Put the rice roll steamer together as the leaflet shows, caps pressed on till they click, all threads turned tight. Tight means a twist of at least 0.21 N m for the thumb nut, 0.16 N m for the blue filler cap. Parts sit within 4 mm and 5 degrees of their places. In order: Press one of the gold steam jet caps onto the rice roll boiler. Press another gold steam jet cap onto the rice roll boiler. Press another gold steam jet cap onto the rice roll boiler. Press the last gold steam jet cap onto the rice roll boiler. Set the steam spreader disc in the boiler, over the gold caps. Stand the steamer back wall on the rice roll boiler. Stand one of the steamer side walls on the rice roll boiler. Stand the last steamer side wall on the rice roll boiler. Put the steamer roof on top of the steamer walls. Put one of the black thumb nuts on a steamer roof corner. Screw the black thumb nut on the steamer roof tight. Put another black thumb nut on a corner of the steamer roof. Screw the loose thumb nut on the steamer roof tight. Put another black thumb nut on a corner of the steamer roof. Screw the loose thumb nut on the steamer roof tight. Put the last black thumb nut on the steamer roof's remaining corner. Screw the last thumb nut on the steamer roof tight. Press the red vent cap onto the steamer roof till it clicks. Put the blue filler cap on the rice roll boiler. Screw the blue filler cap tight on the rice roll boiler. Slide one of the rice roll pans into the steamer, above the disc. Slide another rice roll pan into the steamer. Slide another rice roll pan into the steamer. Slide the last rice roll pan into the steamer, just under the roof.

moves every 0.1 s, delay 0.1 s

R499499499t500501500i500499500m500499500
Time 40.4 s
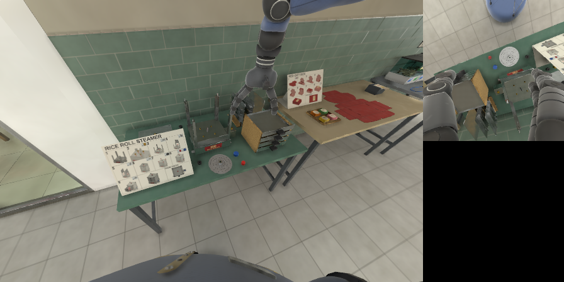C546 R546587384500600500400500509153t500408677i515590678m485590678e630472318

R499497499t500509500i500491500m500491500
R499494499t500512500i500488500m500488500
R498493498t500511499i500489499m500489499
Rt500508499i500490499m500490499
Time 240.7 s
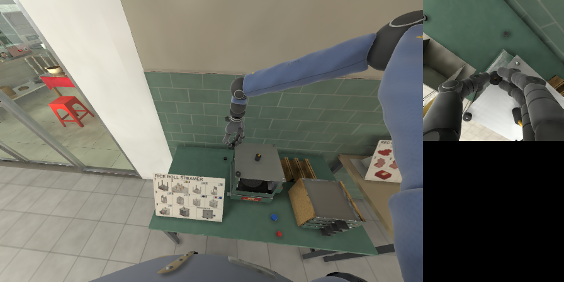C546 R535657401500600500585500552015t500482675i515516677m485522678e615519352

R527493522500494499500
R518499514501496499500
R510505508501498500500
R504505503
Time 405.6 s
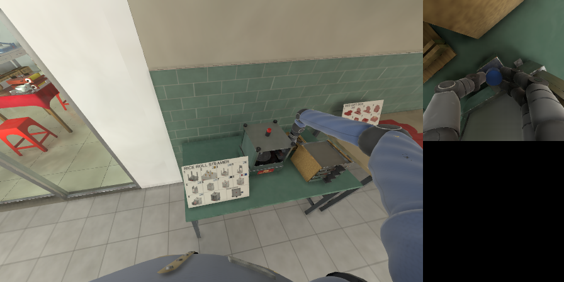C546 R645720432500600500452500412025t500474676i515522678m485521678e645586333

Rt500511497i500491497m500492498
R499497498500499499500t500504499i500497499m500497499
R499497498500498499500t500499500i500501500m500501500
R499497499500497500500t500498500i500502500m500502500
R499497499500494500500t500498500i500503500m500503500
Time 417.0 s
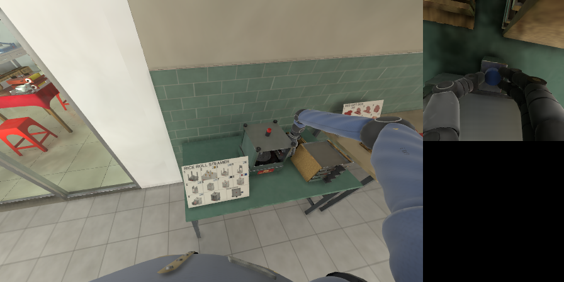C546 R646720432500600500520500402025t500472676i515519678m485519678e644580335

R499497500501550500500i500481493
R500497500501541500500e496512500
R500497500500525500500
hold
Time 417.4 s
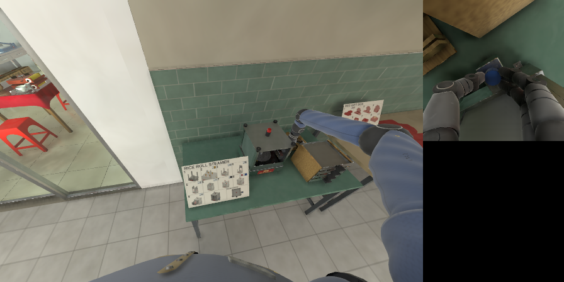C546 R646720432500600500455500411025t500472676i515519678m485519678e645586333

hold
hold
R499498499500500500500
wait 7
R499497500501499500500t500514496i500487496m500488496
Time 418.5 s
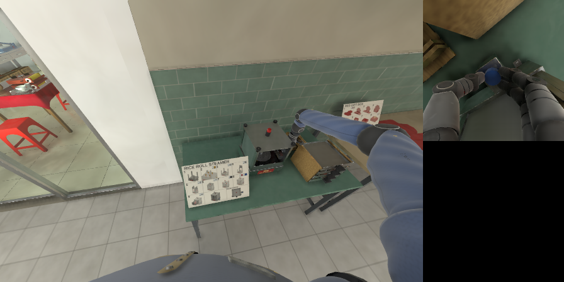C546 R645720432500600499452499412025t500472676i515519678m485519678e644586334

R500496500501498500500t500504499i500496499m500496499
R500496500501497500500t500499500i500501500m500501500
R500497500501494499500t500498500i500502500m500502500
R499497500501479499500t500497499i500502499m500502499
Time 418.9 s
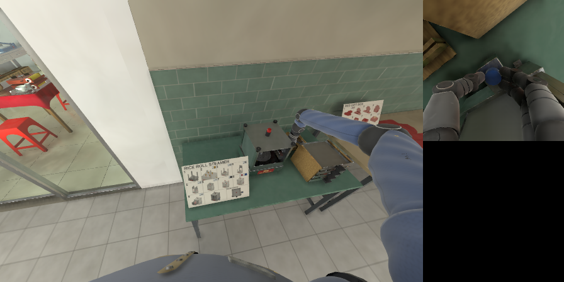C546 R646720432500600500455500411029t500470676i515521679m485522679e645586333

R499498499500463500500t500496500i500502499m500503499
R500498499500453500500t500498500i500502499
R500498498500448500500t500502500m500502500
R499497499501446500500i500503500m500504500
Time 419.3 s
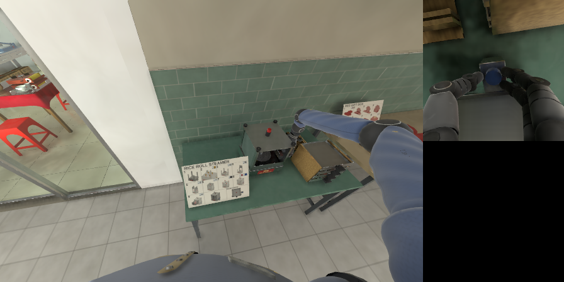C546 R646720432500600500508500400035t500467676i515524678m485524678e644583334

R498498498501446500500i500504500m500504500
R498498498500452500500i500504500m500504500
R499498498500461500500t500500501i500503500
R498497499500477500500
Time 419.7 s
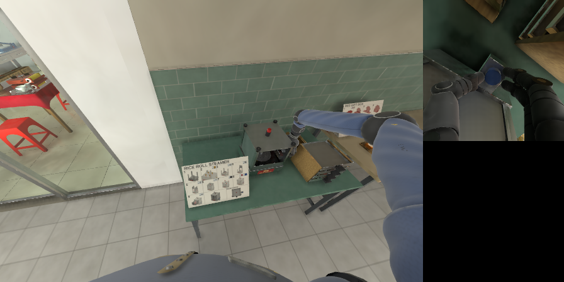C546 R646720432500600500573500432037t500470676i515528678m485529678e643576337

R499498498
R499498499
hold
hold
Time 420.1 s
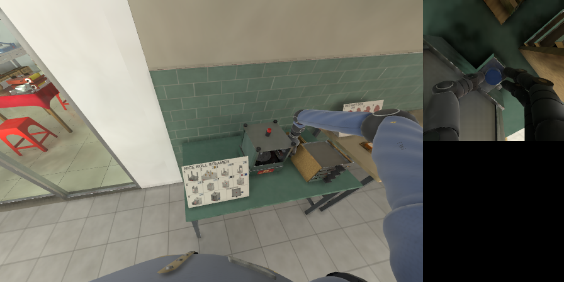C546 R646720432500600500581500442038t500470677i515529678m485529678e642575338

hold
Rt500506500i500495500m500496500
hold
Rt500501500i500495500m500496500
Ri500495500m500496500
Ri500495500m500496500
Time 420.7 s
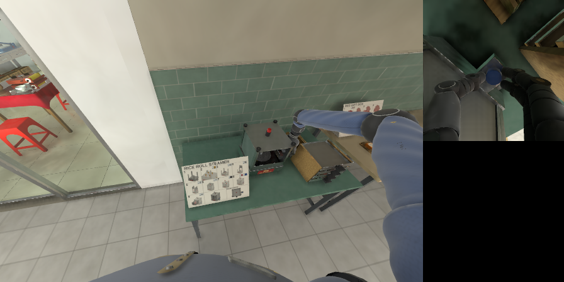C546 R646720432500600500581500442031t500472677i515525678m485525678e643575338

Ri500495500m500496500
Ri500499500m500496501
Rm500496500
Rt500502499i500498499m500500499
Rt500514496i500489497m500492497
Rt500524491i500481493m500484494
Rt500528488i500478491m500480492
R499498499501510500500
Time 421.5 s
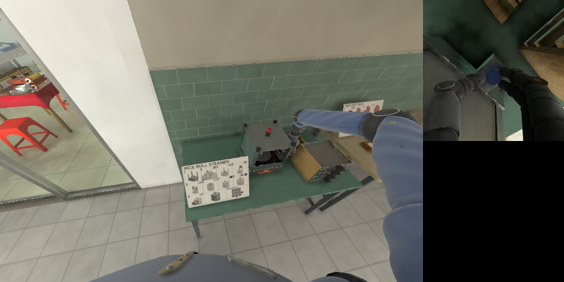C546 R646720432500600500581500441025t500473677i515520678m485520678e642575338

R499497499500528500500t500527489i500478491m500480492
R499497499500543500500t500527489i500477491m500479492
R499497499500552500500t500530487i500475490m500477491
R499497499500555500500
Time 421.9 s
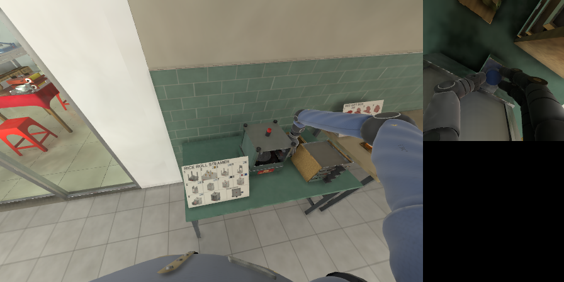C546 R646720432500600500556500417024t500474676i515520678m485520677e643578336

R499497499500556500500e495517499
R499497499500553500500
R499497499500546500500
R499497499500533500500
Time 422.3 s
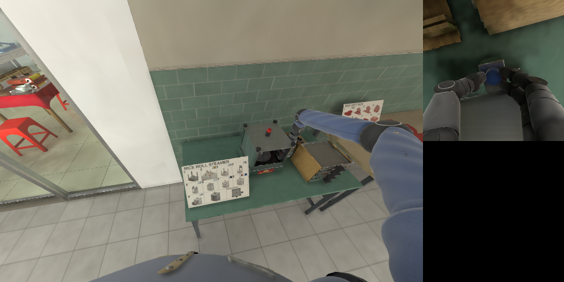C546 R645720432500600500480500402024t500474676i515520678m485520678e644584334

hold
R499496499500504500500
hold
hold
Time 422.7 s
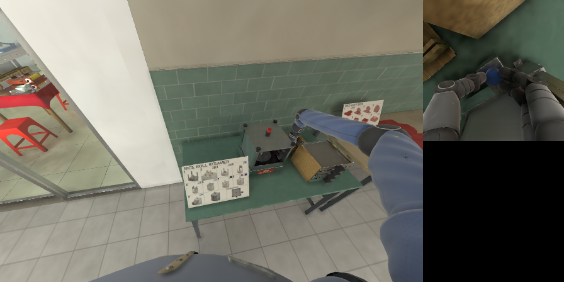C546 R646720432500600500452500412024t500474676i515520678m485520678e644586333

R499496499501499499500t500515495i500487496m500488496
R499496499501498499500t500499500i500499500m500499500
R499496499501497500500t500498500i500501500m500501500
R499497499500494500500t500498500i500502500m500502500
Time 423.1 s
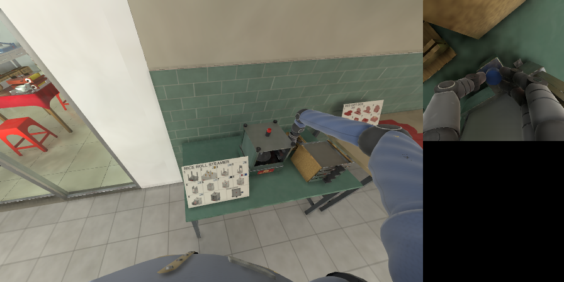C546 R646720432500600500453500412026t500473676i515521679m485521678e645586333

R499498499500479500500t500497499i500503499m500503499
R499498499500463500500t500496500i500507499m500507500
R499498499500453500500i500507499m500508500
R499498498501448499500t500500501i500505500m500505500
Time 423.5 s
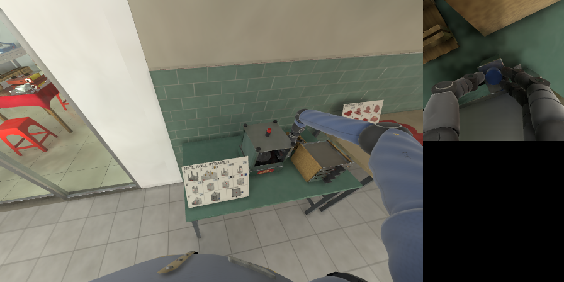C546 R646720432500600500481500402034t500469676i515525678m485525678e644584334

R499498498501446499500t500501500i500502500
R499498497500447500500
R499497499500452500500
R499498499500461500500
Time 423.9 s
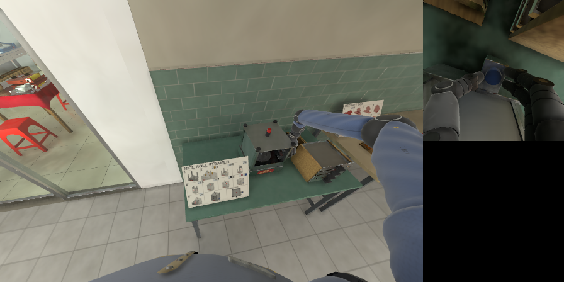C546 R646720432500600500555500416039t500469676i515530678m485530678e644578336

R498498499500477500500
R498498498500492500500
hold
hold
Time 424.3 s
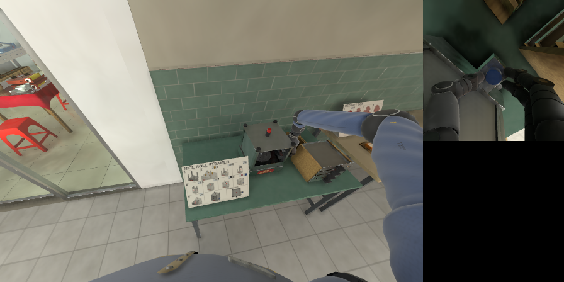C546 R646720432500600500582500442039t500469676i515530678m485530678e643575337

Rt500504500i500496500m500496500
Ri500495500
Rt500504500m500496500
Rt500499500i500495500m500496500
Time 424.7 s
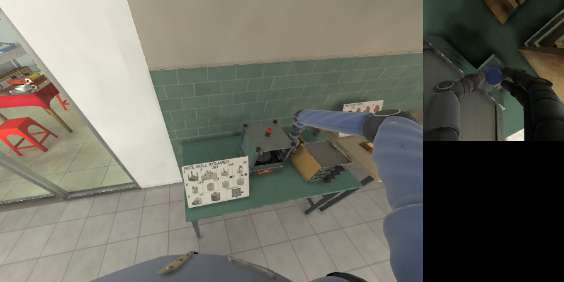C546 R646720432500600500581500442033t500471677i515526678m485527678e643575337

Ri500495500m500496500
Ri500495500m500496500
Ri500499500m500496500
Ri500501500m500496500
Ri500499500m500501500
Rt500512496i500490497m500492497
Rt500521492i500483494m500485494
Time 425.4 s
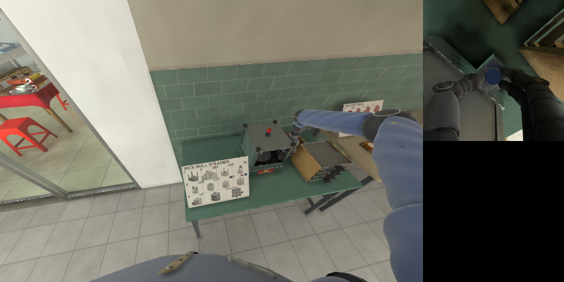C546 R646720432500600500581500442028t500471676i515522678m485522678e643575337

Rt500518494i500485495m500486495
R499498499500502500500t500519493i500484494m500485495
R499498499500515500500t500520493i500483494m500484495
R499498499500529500500
R499498498500532500500t500522492i500481493m500482493
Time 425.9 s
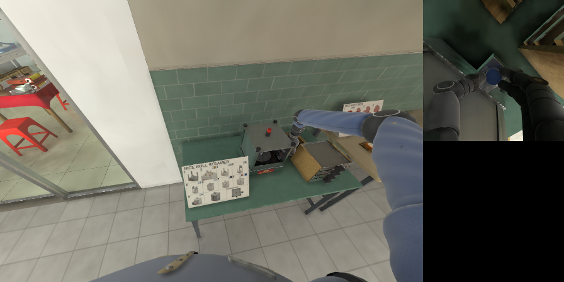C546 R646720432500600500576500435025t500473675i515521678m485521677e643576337

R499498499500528500500t500525490i500479492m500480492
R499498499500524500500t500528488i500477490m500478491
R499498499500523500500
R499498499500523500500
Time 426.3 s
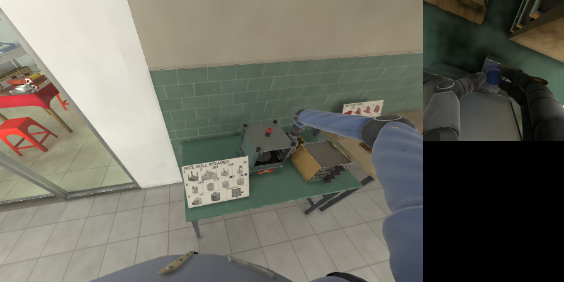C546 R646720432500600500543500410025t500474675i515521678m485520677e644579335

R499497499500522500500
R499497499500522499500
R499497499500522500500
R499497499500523500500e494507502
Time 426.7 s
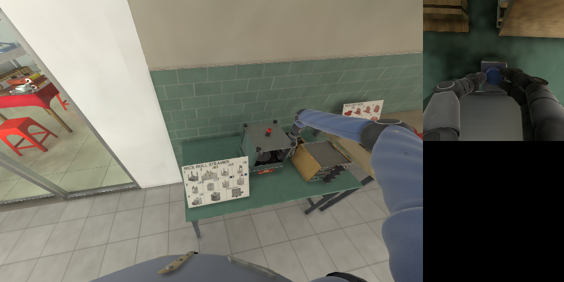C546 R646720432500600500512500401025t500474675i515520678m485521677e644582334

R499497499500523500500
R499497499500523500500
R499497499500522500500
R499497499500517500500
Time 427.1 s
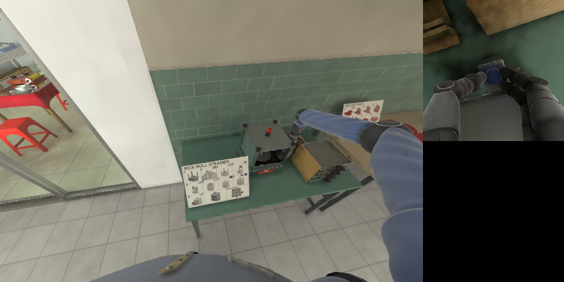C546 R646720432500600500479500402024t500474675i515520678m485521677e645584334

R499498499500498500500
hold
R498497499
hold
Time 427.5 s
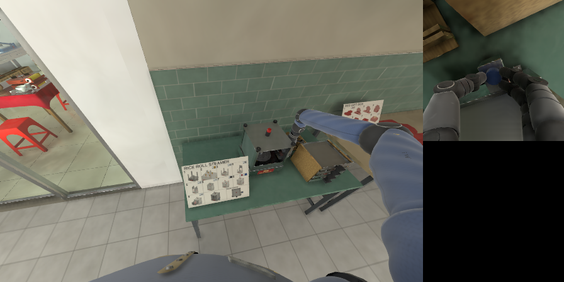C546 R646720432500600500474500403024t500474675i515520677m485521678e645585333

hold
Rt500523491i500481492m500481492
Rt500510497i500492497m500492497
Rt500499500i500501500m500501500
Rt500498500i500502500m500502500
Rt500497500i500502500m500502500
Rt500497500i500503500m500503500
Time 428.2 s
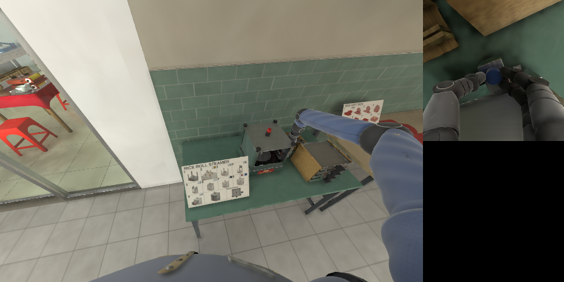C546 R645720432500600500473500404029t500472676i515522678m485523678e645584333

Rt500493500i500510500m500510500
Rt500495501i500511500m500509500
Rt500498501i500507500m500506500
Ri500502500
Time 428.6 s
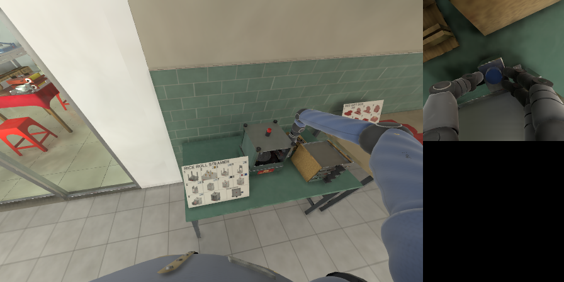C546 R645720432500600500474500404042t500466676i515531678m485530678e645584333

R499496498500496500500
R499492498500490500500
R499488499500484500500
R499485499500479500500
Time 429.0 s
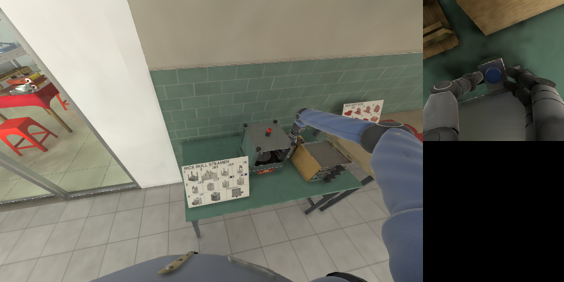C546 R645719432500600500480500402044t500466677i515533678m485532678e645583333

R498479499500477500500
R499474498500477499500
R499461499500484499500
R499450498500493500500
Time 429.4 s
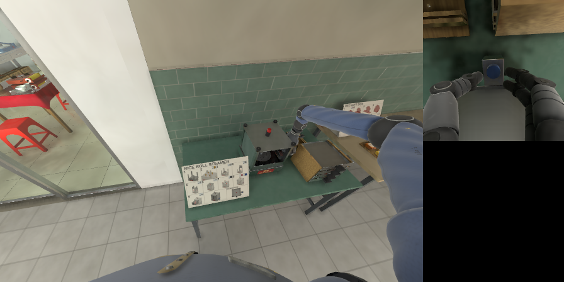C546 R645711432500600500512500401044t500466677i515533678m485532678e648576333

R499443499
R499445498
R499451499
R498458499
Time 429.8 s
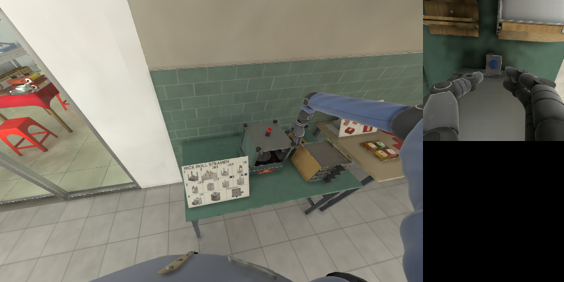C546 R646690432500600501518501402044t500466677i515533678m485532678e654564329

R498467499e497483504
R499475499e496484506
R499485499e495490507
hold
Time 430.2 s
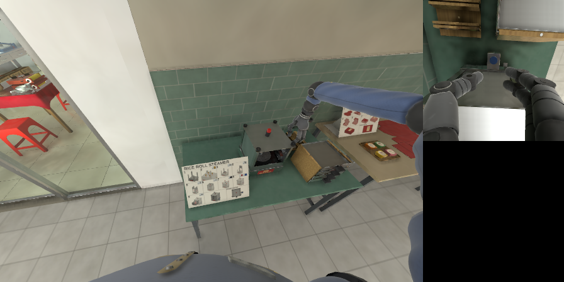C546 R645676432500600501518501402044t500466677i515533678m485532678e656556328

hold
R499498499
hold
B500499500
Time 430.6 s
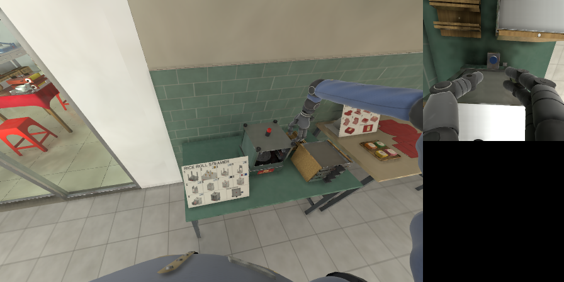C546 R645675432500600500518500402044t500466677i515533678m485532678e656554328

B499496501
B498493502
B497490503
B497486503
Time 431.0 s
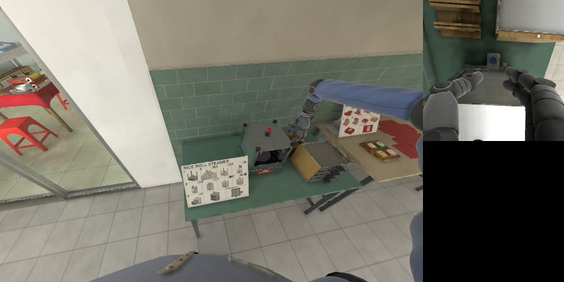C546 R646675432500600500518500402044t500466677i515533678m485532678e656554328

B496483504
B495480505
B494477506
B493474506
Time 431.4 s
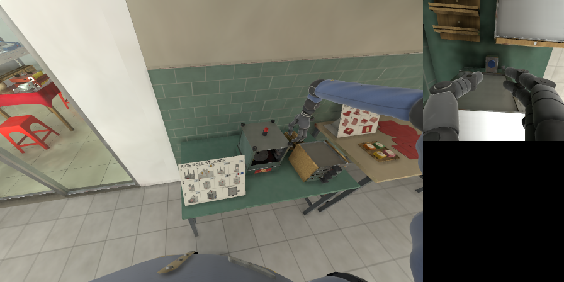C546 R646675432500600500518500402044t500466677i515533678m485532678e655554328

B493472507
B492469508
B491466508
B491463509
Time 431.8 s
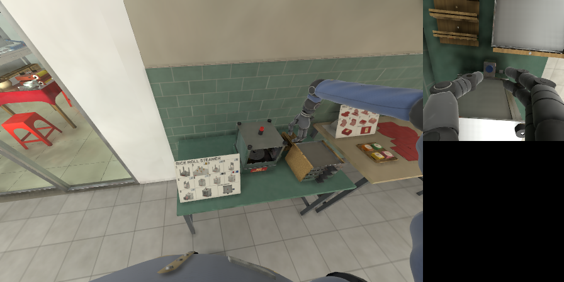C546 R646675432500600500518500402044t500466677i515533678m485532678e655554328

B491461510
B490459510
B489458510
B489456511
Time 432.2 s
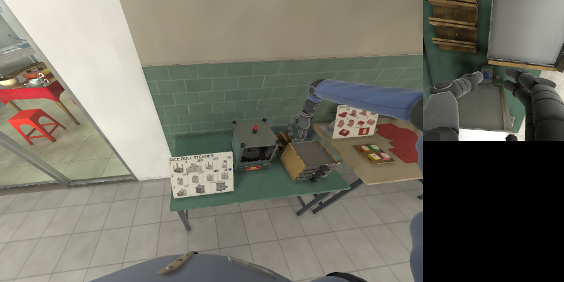C546 R646675432500600500518500402044t500466677i515533678m485532678e654554328

B489455511
B488453512
B488452512
B488450512
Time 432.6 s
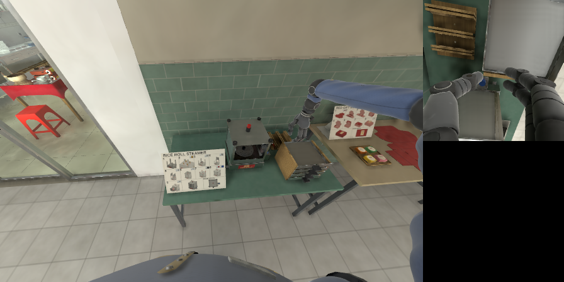C546 R646675432500600500518500402044t500466677i515533678m485532678e654554328

B488450512
B488450513
B487450513
B487450512
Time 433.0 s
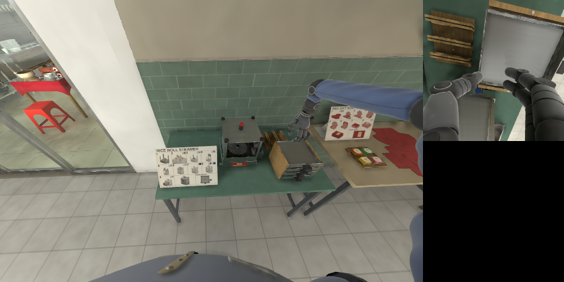C546 R645675432500600500518500402044t500466677i515533678m485532678e653554329

B488450512
B488450512
B488450512
B488451512
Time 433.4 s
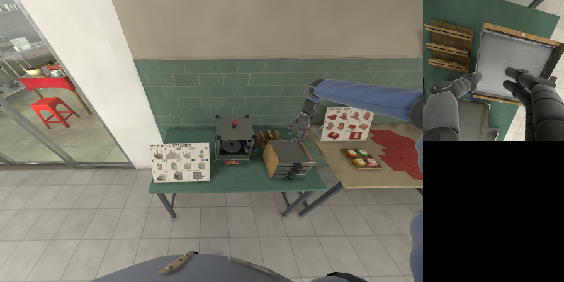C546 R646675432500600500518500402044t500466677i515533678m485532678e654554329

B488453512
B488454512
B489455511
B490457510
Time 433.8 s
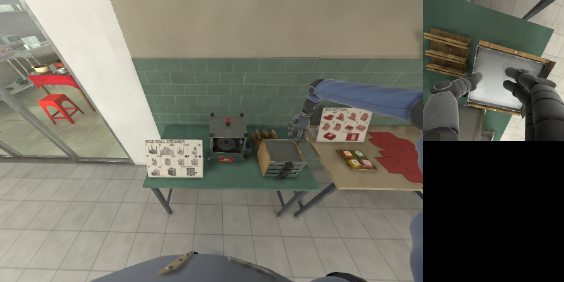C546 R645675432500600500518500402044t500466677i515533678m485532678e654554329

B490459510
B490461510
B491463509
B491466508
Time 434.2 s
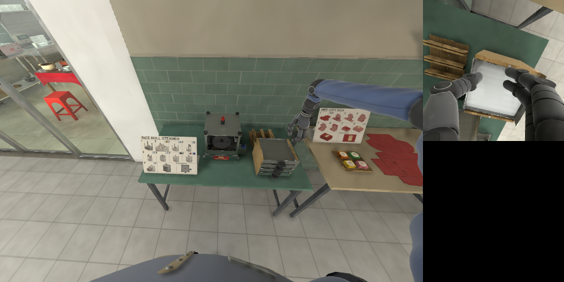C546 R645675432500600500518500402044t500466677i515533678m485532678e654554329

B492468508
B493471508
B493473507
B494476506
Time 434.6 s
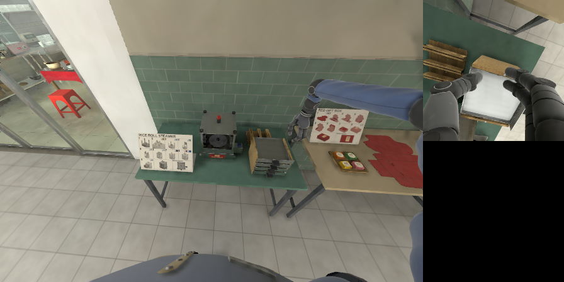C546 R645675432500600500518500402044t500466677i515533678m485532678e654553329

B495479505
B496483504
B496486503
B497489503
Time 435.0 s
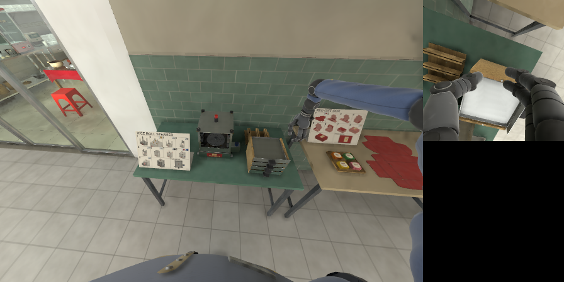C546 R645675432500600500518500402044t500466677i515533678m485532678e654554329

B498492502
B499495501
hold
hold
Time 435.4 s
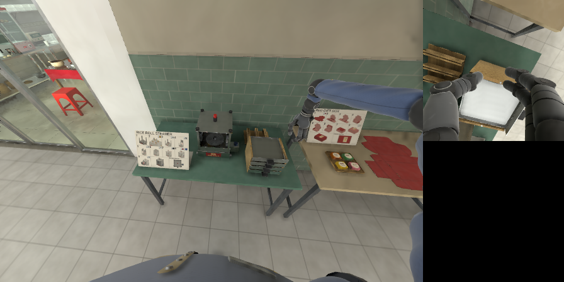C546 R645675432500600500518500402044t500466677i515533678m485532678e655553329

hold
R493499493501501500500t500495500i500505500m500505500
R487500487502502500500
R480501480503504500500i500504500
